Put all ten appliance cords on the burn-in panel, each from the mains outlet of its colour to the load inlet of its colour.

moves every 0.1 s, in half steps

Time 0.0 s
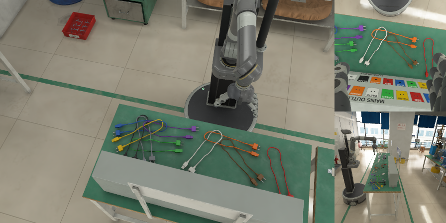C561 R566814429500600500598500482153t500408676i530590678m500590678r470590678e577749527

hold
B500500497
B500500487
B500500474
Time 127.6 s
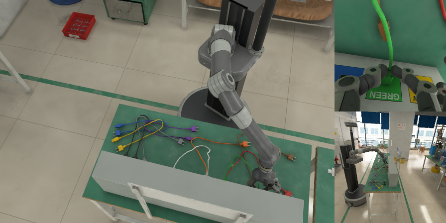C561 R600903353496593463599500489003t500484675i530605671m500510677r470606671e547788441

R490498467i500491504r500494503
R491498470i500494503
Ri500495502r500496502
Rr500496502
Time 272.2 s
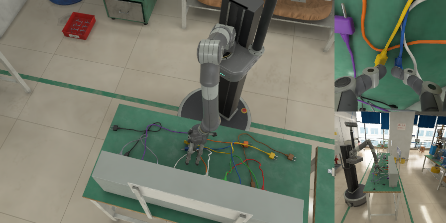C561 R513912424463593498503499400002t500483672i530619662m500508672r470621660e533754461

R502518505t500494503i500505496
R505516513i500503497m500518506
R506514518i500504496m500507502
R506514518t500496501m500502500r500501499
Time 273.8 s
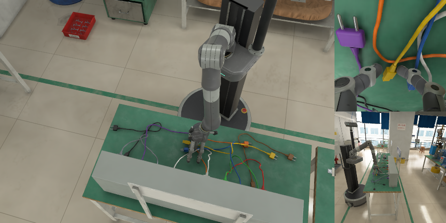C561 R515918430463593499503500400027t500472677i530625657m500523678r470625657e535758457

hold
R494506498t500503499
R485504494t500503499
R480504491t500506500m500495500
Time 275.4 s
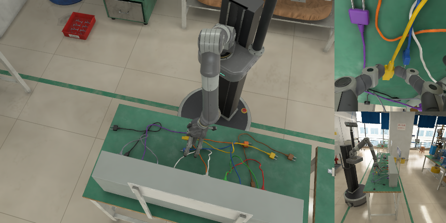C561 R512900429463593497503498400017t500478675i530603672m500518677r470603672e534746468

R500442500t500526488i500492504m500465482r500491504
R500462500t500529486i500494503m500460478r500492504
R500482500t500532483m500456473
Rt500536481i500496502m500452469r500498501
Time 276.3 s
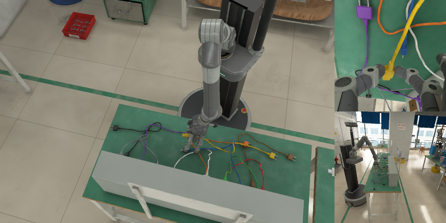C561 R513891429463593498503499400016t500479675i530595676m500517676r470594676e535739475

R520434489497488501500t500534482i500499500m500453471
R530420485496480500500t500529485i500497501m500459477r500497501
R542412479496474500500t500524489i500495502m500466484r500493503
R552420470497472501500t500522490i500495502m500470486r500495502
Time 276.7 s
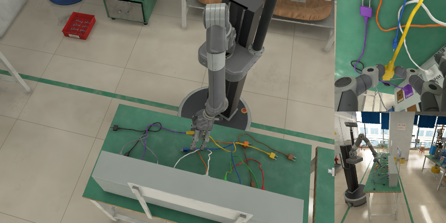C561 R520874425463592490517496402016t500479675i530592677m500517677r470591677e540729488

R567440459497474501500t500525488i500499500m500465482r500500501
R582464450497474501500t500529486i500502499m500460478r500503499
R588484446496472500500t500532483i500504498m500455473r500504498
R590496447496472498500t500535481m500452469
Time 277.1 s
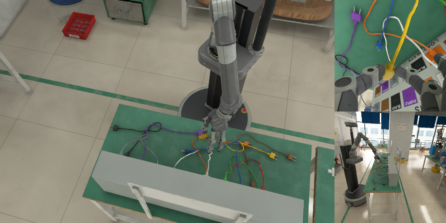C561 R537864414465592480538494408016t500479675i530592677m500517677r470592678e546726491

R590500447496472498500t500532483i500501500m500456474r500501500
R591500445494472498500t500527487i500495502m500463480r500496502
R591500445494472498500t500522490i500492503m500470486r500492503
R590500447494472498500t500518493i500495502m500475490r500496501
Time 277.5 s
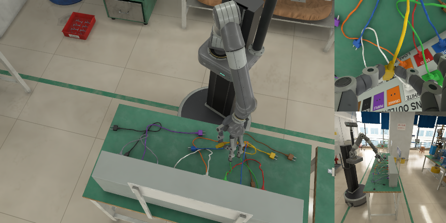C561 R557864402472591470556491418016t500479675i530589678m500518677r470589679e550729485

R590500447494472498500t500516493i500501500m500478491r500501499
R589500444494472498500t500517493i500505498m500476490r500505498e510522465
R591500445496472498500i500505498e509524463
R590500447496472498500r500504499e513526464
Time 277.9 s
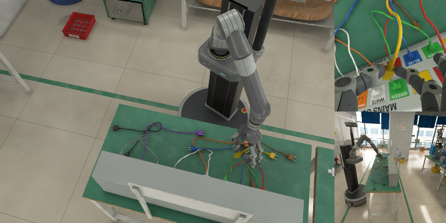C561 R578865390480591463572488432017t500478675i530591678m500518677r470591677e553734477

R590500447495472496500i500502499
R588498446495472496500t500520491i500502499m500472487r500502499
R589498444495472496500t500524489m500467483
R591502445495472496500t500527487m500462480
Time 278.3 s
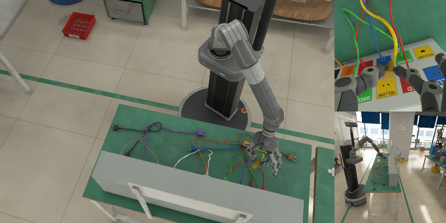C561 R598865378490590457585485449016t500478675i530594677m500518677r470594677e557741468

R588508446495472496500t500531484m500457475
R583522448495472496500t500534482m500453471
R570548453495474496500t500535480m500452469
R553574466495474496500
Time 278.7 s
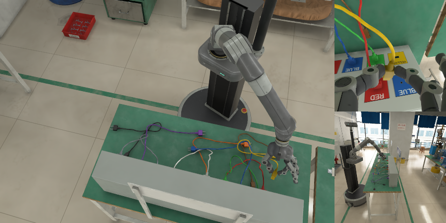C561 R617870367501589454593482468015t500479675i530594676m500517677r470594676e562752458

R537594485496472494500t500535481e503560458
R524600495496472494500e495560461
R512598488496474494500
R509586480498478495500
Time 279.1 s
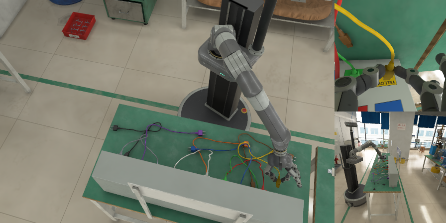C561 R624891363514588454597479489015t500479674i530594676m500518677r470594676e562766449

R503568477499484497500
R498544484498490499500t500534482m500450467
R499518493
R500504500t500533482m500451468
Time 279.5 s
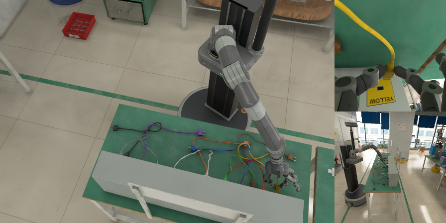C561 R625902360519587455597478497015t500479674i530594676m500518677r470594676e562775445

Rt500529486i500497501m500457475r500497501
Rt500524490i500493503m500464481r500492503
R498500495500502500500t500518493i500493503m500471487
R493500480501504503500t500516494i500498501m500476489r500498501
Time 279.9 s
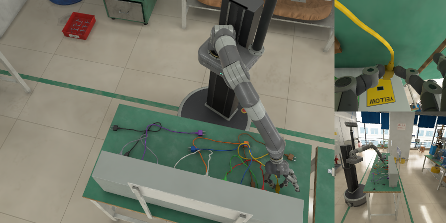C561 R624902360518587455597478496016t500478675i530589679m500517677r470588678e562775445

R491500464502506505500i500503499r500503499
R488502456503508508500t500520491i500505498m500471486r500505498
R489502459503506508500t500522491m500470485
R491500464500504504500t500518493m500475489
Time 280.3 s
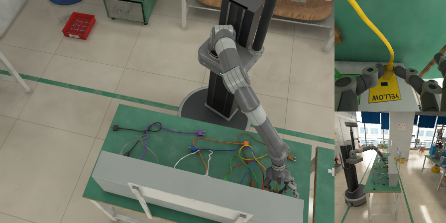C561 R622902351512589456598483492016t500478675i530592677m500517677r470592677e563782442

R492498468499502502500
R493500475t500517493i500501499m500476489r500502500
R493498480t500518492i500502499m500474488
R495500485t500517493m500476490r500501500
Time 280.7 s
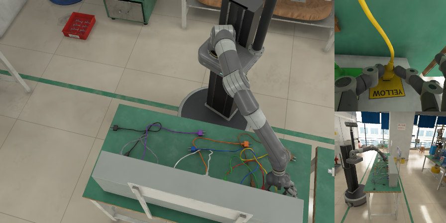C561 R621902345511589456598484491016t500478675i530593677m500517677r470594677e563786441

R494498482t500518493m500474489
R493500480t500522490m500469484
R492500477t500526488m500463480
R492500477t500529486m500459476
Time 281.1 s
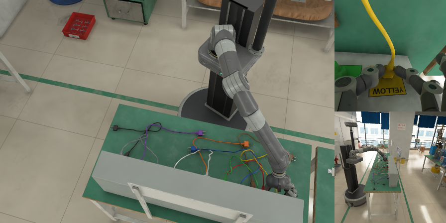C561 R620902343511589456598484491016t500479675i530594676m500518677r470594677e563788440

R491500475t500532484m500454472
R491500470t500535481m500450467
R490500472
R492500473t500534482
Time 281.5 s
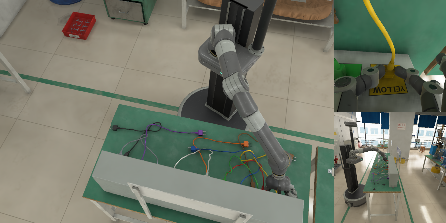C561 R620902342511590457598484490015t500479674i530594676m500518677r470594677e563790440

R492500473496500500500
hold
hold
R497500488
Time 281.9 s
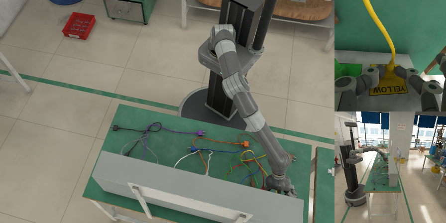C561 R620902341510590457598484490015t500480674i530594676m500518677r470594677e563790440

R500500500t500526488m500460478
R499500502t500509497m500485495
Rt500499500m500500501
Rt500498500m500501500
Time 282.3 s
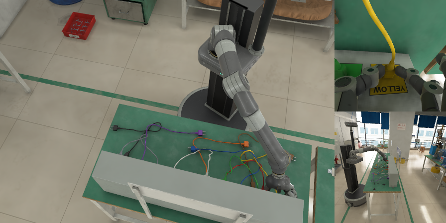C561 R620902342510589455598484490018t500478675i530594676m500519678r470594677e563788440

Rt500498499m500501499
R500500500
Rt500499500
hold
R498496504t500498500m500501499
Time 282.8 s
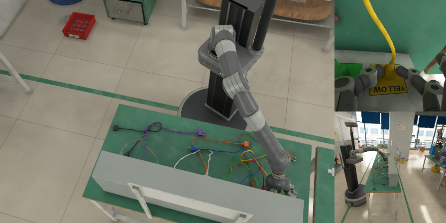C561 R620902342510589455598484491022t500476674i530594676m500521677r470594677e563788440

R504476517m500501500
R508452532t500499500e490450513
R513426542i500509496m500502501r500509496e486432522
R511412541t500495501i500519489m500507501r500517491
